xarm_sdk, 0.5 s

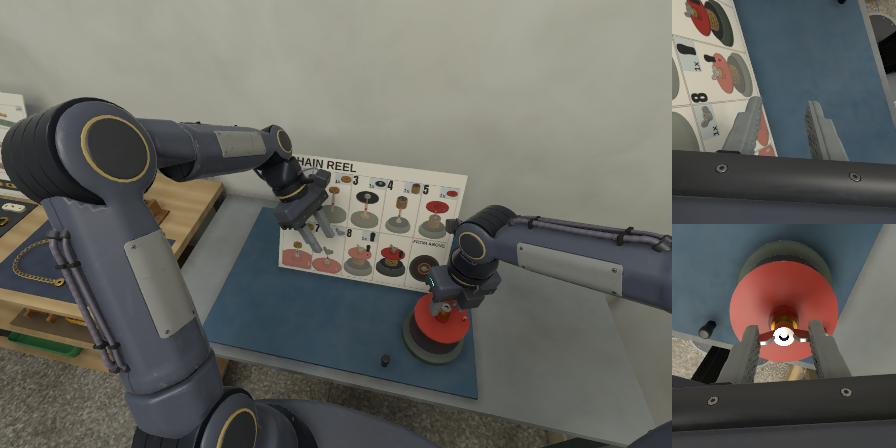R 393 -100 152, 0 1 -100, 45 -90 -1, 42. L 451 176 192, -13 -48 -86, -96 26 0, 38. Base. Camera 48 23 728, 63 19 -75, 29 -96 0
right.set_servo_cartesian([392.6, -100.4, 151.9, -179.6, 0.0, 26.5])
right.set_gripper_position(324)
left.set_servo_cartesian([451.2, 176.2, 191.6, 179.9, -30.2, -105.2])
left.set_gripper_position(291)
base.move(0.0, 0.0, 0.0)

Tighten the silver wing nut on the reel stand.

right.set_servo_cartesian([392.6, -100.4, 152.3, -179.7, 0.1, -36.7])
right.set_gripper_position(239)
left.set_servo_cartesian([451.2, 176.0, 191.6, 179.9, -30.1, -105.2])
